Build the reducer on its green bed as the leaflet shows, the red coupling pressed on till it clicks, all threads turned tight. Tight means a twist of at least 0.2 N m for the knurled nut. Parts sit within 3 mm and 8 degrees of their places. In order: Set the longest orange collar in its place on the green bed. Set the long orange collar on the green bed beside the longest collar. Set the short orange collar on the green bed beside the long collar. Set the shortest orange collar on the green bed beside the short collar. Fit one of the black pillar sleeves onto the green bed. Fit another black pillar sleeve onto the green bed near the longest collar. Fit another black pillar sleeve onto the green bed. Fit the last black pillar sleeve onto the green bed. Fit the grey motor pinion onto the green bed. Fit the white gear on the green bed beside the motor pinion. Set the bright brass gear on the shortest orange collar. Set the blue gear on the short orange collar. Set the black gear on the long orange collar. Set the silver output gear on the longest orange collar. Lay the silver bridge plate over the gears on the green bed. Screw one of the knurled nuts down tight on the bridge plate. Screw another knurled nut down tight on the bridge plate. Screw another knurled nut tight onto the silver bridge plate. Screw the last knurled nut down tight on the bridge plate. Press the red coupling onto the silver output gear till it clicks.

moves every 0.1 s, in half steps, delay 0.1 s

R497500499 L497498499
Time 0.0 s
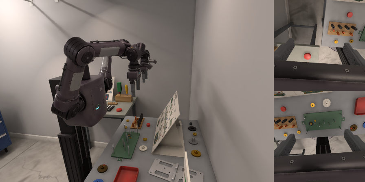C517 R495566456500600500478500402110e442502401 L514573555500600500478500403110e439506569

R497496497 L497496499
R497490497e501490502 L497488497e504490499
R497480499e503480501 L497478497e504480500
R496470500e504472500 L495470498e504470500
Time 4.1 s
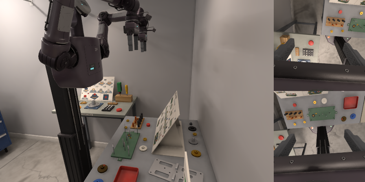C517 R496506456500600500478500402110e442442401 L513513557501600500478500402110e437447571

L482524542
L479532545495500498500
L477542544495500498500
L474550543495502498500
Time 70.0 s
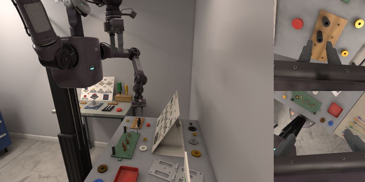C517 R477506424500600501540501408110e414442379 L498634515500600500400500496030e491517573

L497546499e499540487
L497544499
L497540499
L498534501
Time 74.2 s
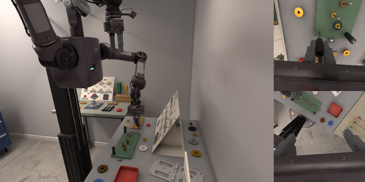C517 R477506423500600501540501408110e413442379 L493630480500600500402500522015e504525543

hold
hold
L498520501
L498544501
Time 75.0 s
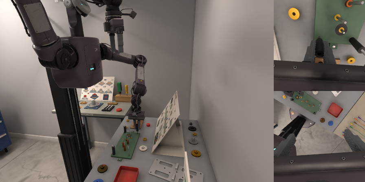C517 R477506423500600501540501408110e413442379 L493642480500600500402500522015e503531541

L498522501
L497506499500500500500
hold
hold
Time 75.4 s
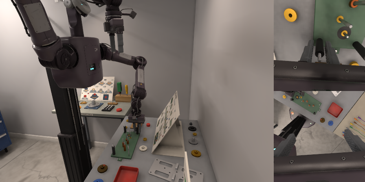C517 R477506423500600501540501408110e413442379 L493648479500600500402500522025e502534539

hold
L498466501
L498432501
L498412505
L497410514500500500505
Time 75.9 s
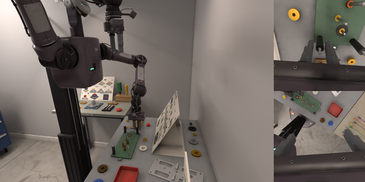C517 R477506423500600501540501408110e413442379 L493640479500600500402500522025e503530541

L501436545e496456549
L505474578e484466571
L506504595
L505520593
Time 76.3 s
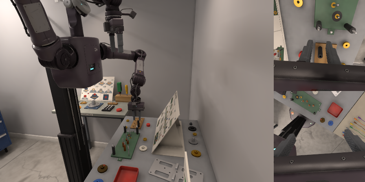C517 R477506423500600501540501408110e413442379 L494627489500600500402500522030e502521553

L503530566
L502532538
L502518514
L498504501
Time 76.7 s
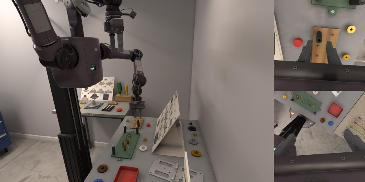C517 R477506424500600501540501408110e413442379 L495632503500600500402500522030e496521565

hold
hold
L497520499
L497540499
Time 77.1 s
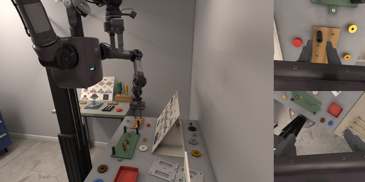C517 R477506423500600501540501408110e413442379 L495634504500600500402500522030e496521565

L497546499
L499544498e506520478
L497540499
L498534501
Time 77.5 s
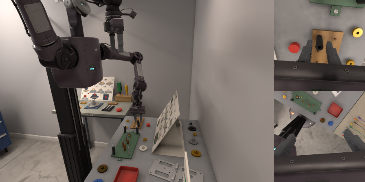C517 R477506424500600501540501408110e413442379 L495643504500600500402500522030e497526562

L498518501
hold
hold
L497498499500500500470
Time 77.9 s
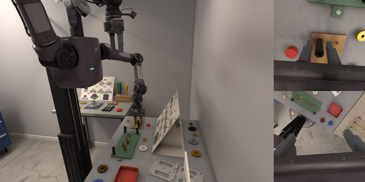C517 R477506424500600501540501408110e413442379 L495648504500600500402500522030e497529560

hold
hold
hold
hold
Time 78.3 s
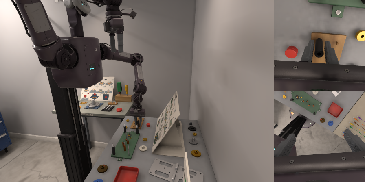C517 R477506424500600501540501408110e413442379 L495648504500600500402500522017e497529560

L498500501
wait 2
L500470500
L500438496500498500500
L503424480500488500500
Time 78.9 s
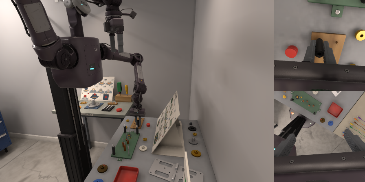C517 R477506424500600501540501408110e413442379 L495646504500600500402500522016e496527561

L503426464502478499500e514474488
L505434455502470499500e520478475
L508444449500468500500e519486467
L507448448500468500500
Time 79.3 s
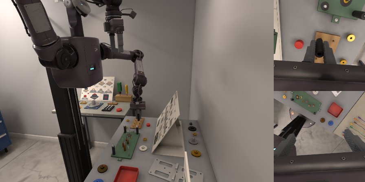C517 R477506424500600501540501408110e413442379 L497630497501600500400501507016e499521560

L507452454500470500500
L505462464500476500500
L502474473500482500500
L499486487500490500500
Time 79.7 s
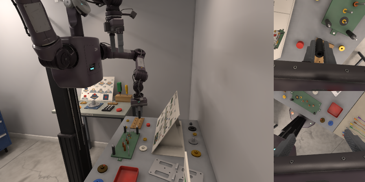C517 R477506423500600501540501408110e414442379 L499620487500600500401500485016e502519554

L499494498
hold
hold
hold
hold
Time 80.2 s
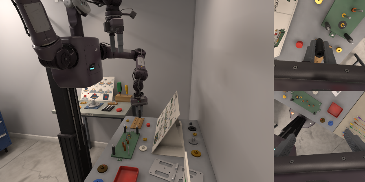C517 R477506424500600501540501408110e413442379 L499618485500600500402500481016e502519552

B500500497
B500502489
B499504477
B498505464
B498506454
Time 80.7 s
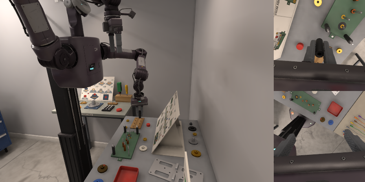C517 R476506422500600501538501407110e410442380 L499618484500600500401500483016e505519550

B498508445
B497509437
B497510430
B498510427
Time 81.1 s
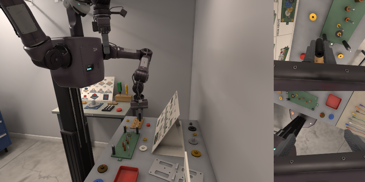C517 R465506414500600501521501402110e394442383 L499618470500600500400500501016e516519535

B498511425
B497511425
L498500501 B497511427
B497510431
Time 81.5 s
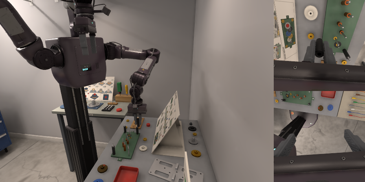C517 R450506406500600501498501400110e373442393 L495618453500600500403500524016e527519513

B498509436
B498508444
B498506454
R501500502498500501500 B498505465
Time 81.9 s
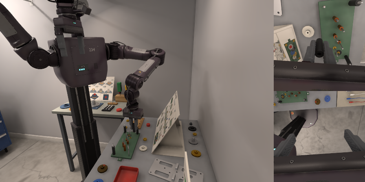C517 R435506403500600501478501402110e358442405 L489618440500600500409500542016e532519492

B499503476
B500502487
hold
hold
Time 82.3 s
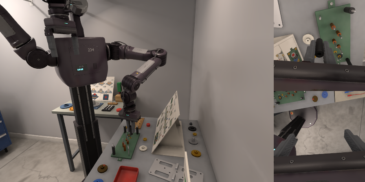C517 R429506402500600500471500404110e352442410 L486618435500600500413500549016e532519483

hold
hold
hold
L490508487500488500500
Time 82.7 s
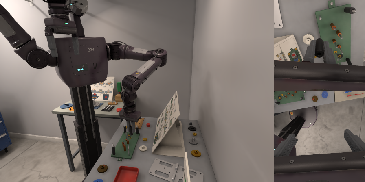C517 R430506402500600500470500404110e352442410 L486618435500600500413500550016e533519483

L484516470500476500500
L478522461500470500500
L477526460500468500500
L484530470500474500500
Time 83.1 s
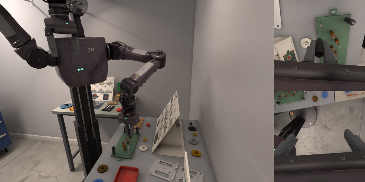C517 R430506402500600500470500404110e352442410 L483621429500600500407500536016e530523478

L489530483500484500500
L493518494
L498504501497498499500
hold
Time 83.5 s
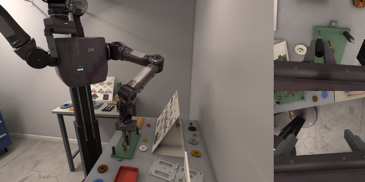C517 R429506402500600500470500404110e352442410 L481627424500600501403500523016e526527473

hold
hold
hold
L500500500
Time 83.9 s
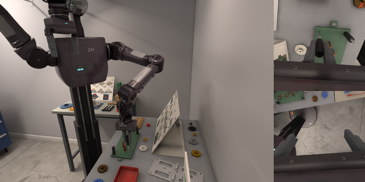C517 R429506402500600500470500404110e352442410 L481627424500600500403500522016e526527473

hold
hold
L499498503
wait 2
L499500503
L500504504
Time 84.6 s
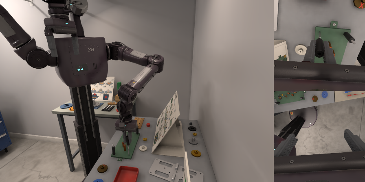C517 R429506402500600500470500404110e352442410 L481627424500600500403500523016e526527473

L498508505
L498508505
L499508503
L501508502
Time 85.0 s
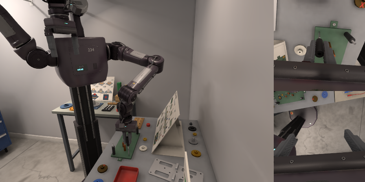C517 R429506402500600500470500404110e352442410 L481629425500600500403500522016e526528474

L499506503
hold
hold
hold
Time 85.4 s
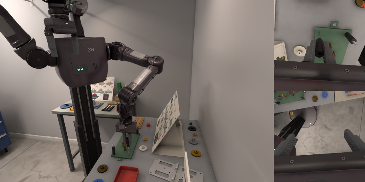C517 R429506402500600500470500404110e352442410 L481631425500600500403500523016e526529474

L500522500
L501546502
L499554503e485522491
L499564503
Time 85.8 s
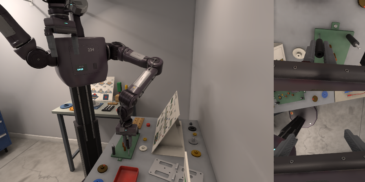C517 R429506402500600500470500404110e352442410 L481634425500600500403500523016e525531473

L501572502
L500546500503500501510
L499522503500500500509
hold
